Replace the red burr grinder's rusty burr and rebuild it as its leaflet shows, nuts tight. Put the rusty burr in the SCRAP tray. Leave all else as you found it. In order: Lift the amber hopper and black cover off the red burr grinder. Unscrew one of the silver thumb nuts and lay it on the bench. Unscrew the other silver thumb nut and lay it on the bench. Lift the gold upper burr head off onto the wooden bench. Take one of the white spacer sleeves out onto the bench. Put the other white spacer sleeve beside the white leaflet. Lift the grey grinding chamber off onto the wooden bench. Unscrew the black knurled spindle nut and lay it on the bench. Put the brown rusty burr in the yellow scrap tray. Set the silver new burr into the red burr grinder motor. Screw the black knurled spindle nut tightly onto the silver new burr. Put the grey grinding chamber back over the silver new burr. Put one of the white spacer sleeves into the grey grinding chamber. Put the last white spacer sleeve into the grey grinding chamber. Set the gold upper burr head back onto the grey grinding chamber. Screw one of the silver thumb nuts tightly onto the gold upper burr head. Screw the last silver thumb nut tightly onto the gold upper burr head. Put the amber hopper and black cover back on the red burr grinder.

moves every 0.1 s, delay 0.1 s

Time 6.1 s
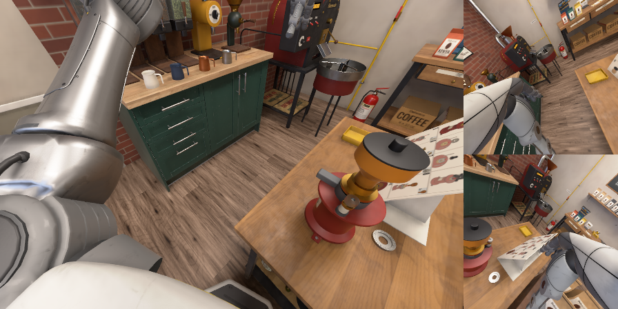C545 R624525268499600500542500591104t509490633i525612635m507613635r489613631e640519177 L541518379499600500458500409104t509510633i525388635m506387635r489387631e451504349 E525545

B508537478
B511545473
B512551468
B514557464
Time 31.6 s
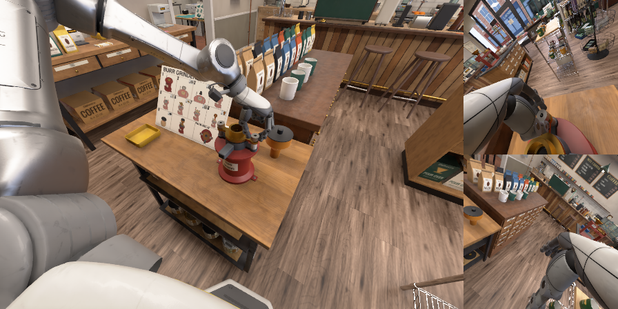C545 R625524268500600500542500591104t509490633i525612635m507613635r489613631e640519176 L518582353500600501401500513021t516467634i525429636m506430635r489454560e417499339 E525545

L499496500499539500500t499504500i500496499m500497499
L499496500500550500500
L500497500500556500500t500501500i500499500m500498499
L501499500499557500500i500501500
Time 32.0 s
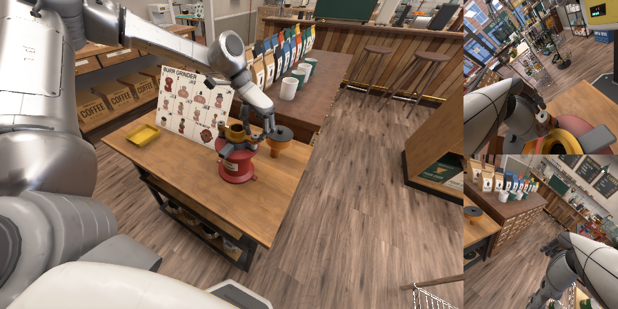C545 R625524268500600500542500591104t509490633i525612635m507613635r489613631e640519176 L518581353500600501428499569028t515471633i525426635m507427635r489454560e426509347 E525545

L501500499499557501500t500501500m500501500r500501502
L500499499500557501500i500501500r500502505e556506511
L500499499501557501500t500501501m500500501r500501506
L500499499501557501500r500501506
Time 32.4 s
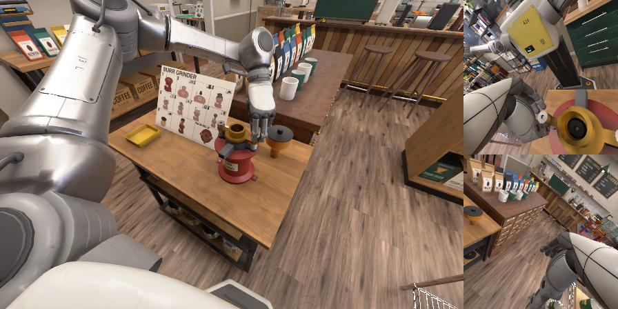C545 R625525268500600500542500591104t509490633i525612635m507613635r489613631e640519176 L518581353501600500495500600028t515471633i525427635m507428635r489455563e442513352 E525545

L500500499501557502500r500501506
L500500499501557501500e540491494
L500499499502557501500e537471484
L500498499502558501500r500500501e531464480
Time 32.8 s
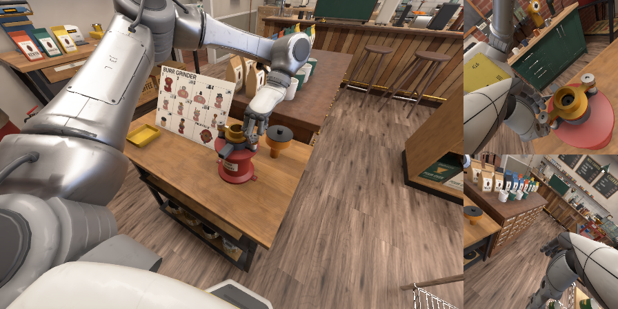C545 R625525268500600500542500591104t509490633i525612635m507613635r489613631e640519176 L518581353502600499573500569028t515471634i525427635m507427635r489456570e459511351 E525545

L499498498502558501500e520467481
L498499499502557501500e510470482
L498499500501557500500
L499498500501557500500e488481490
